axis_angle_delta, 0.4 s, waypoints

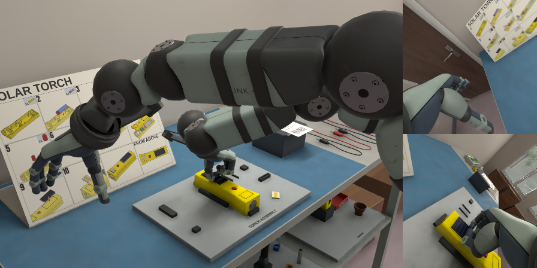R 555 -219 47, 2 -2 -100, -40 -92 1, 0, tips 15 36 84, 16 49 85, 5 36 60, -8 34 53. L 630 204 243, 0 0 -100, -100 0 0, 81, tips 13 10 103, 18 -89 104, 3 -89 105, -11 -90 102. Base. Camera 258 658 602, 33 -84 -43, -93 -38 3

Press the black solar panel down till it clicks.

right position: 0.0 0.2 -0.5; rotation: 0.48 0.79 0.38 1.5; thumb: 0.0 0.1 0.2; index: 0.0 -0.5 0.3; middle: 0.0 0.0 -0.5; ring: 0.0 0.0 -0.3
left position: 0.2 -0.1 -0.1; rotation: 0.21 0.98 -0.03 0.2
